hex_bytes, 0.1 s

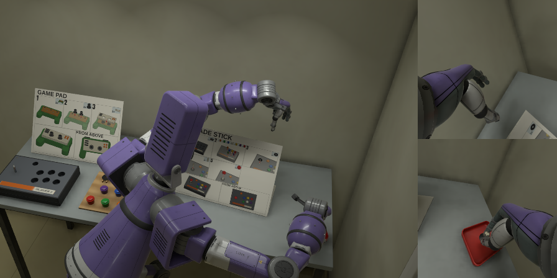R 443 1316 1118, -15 98 15, 74 1 67, 1, tips 16 34 124, 16 55 125, 7 45 63, -10 43 56. L 323 1075 1411, 2 100 1, -65 2 -76, 74, tips 15 -2 124, 24 -91 126, 6 -91 125, -10 -40 66. Base. Camera 1400, 2 64 77, 100 -4 0

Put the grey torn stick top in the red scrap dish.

7E58428367F8806814FFF80080080080080080080080080080080080080080080080080080039B800800800800800800800800800800800800800800800
